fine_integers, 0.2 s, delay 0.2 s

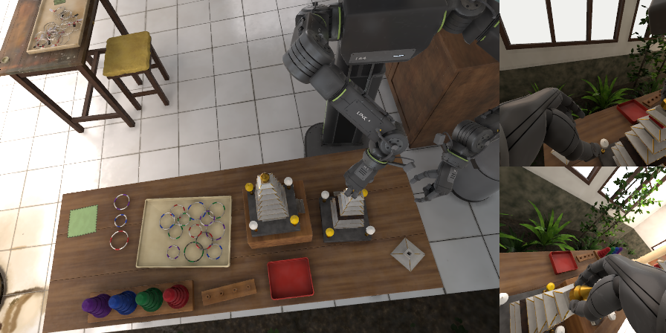R 553 -103 1124, 0 0 -100, 67 -74 0, 18, tips 13 24 104, 20 55 105, 5 55 105, -8 33 50, -18 33 45. L 554 62 1116, 4 -64 -76, -100 -6 0, 29, tips 12 -11 105, 12 -67 106, 6 -37 62, -8 -34 55, -18 -33 50. Base. Camera 896 -281 2073, -41 -14 -90, -3 99 -14
55279,-10333,112446,29281,11289,-57,1792,1301,2414,10418,2018,5453,10472,461,5479,10474,-818,3347,4982,-1783,3335,4456,55385,6189,111575,18712,-17705,6829,2893,1236,-1057,10469,1222,-6725,10570,567,-3695,6219,-796,-3413,5498,-1818,-3268,4998,0,0,0

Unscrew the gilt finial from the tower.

55256,-10378,112476,19641,24540,-71,308,1365,3625,10111,1906,4977,10379,468,4805,10202,-817,3444,4815,-1791,3424,4295,55438,5975,111551,18722,-17697,6806,2876,1244,-1072,10470,1218,-6719,10572,568,-3685,6144,-798,-3442,5543,-1815,-3261,4939,-6,6,3
